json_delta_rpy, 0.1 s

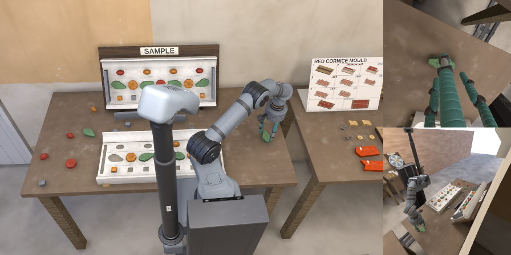R 497 -357 56, 0 0 -100, -46 -89 0, 64. Base. Camera -488 156 1314, 64 -7 -76, -9 -100 2

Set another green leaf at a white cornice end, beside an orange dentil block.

{"arm": {"position": {"x": -0.1, "y": -0.6, "z": -8.0}}}
